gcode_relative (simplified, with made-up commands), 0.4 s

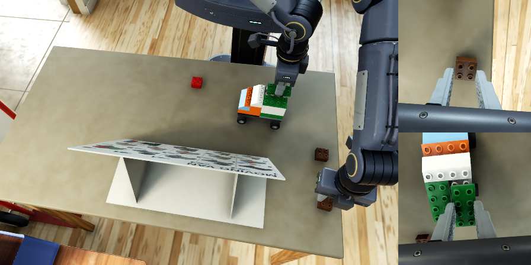R 388 184 125, 0 0 -100, -99 -11 0, 25. L 627 372 48, 0 0 -100, -2 100 0, 30. Base. Camera 899 169 773, -42 -20 -88, -33 94 -5

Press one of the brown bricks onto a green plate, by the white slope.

T1 G91 G1 X0.7 Y-2.2 Z-0.9 A0.0 B0.0 C0.0 S13.6
T2 G91 G1 X0.3 Y0.2 Z-4.4
